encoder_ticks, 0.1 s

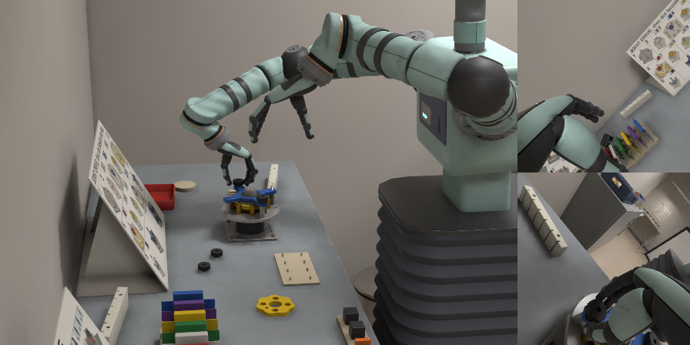R joints 74 49 -83 62 154 -132 -111, 469 -308 116, 0 0 -100, -100 -10 0, 30, tips 13 19 104, 18 61 106, 4 61 106. L joints 100 88 -70 126 110 -91 91, 437 240 404, 0 0 -100, -100 0 0, 81, tips 13 10 103, 18 -89 104, 3 -90 105. Torso joints 306. Base. Camera 643 1691 859, -11 -93 -34, -99 11 0
2888,2603,1098,2752,3802,546,789,30,13,19,104,18,61,106,4,61,106,3182,3054,1250,3484,3303,1008,3085,81,13,10,103,18,-89,104,3,-90,105,306,0,0,2048

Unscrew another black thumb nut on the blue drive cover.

2868,2637,1111,2718,3864,656,922,34,13,16,104,18,63,105,4,63,105,3183,3055,1250,3485,3303,1007,3086,81,13,10,103,18,-89,104,3,-90,105,306,0,0,2048
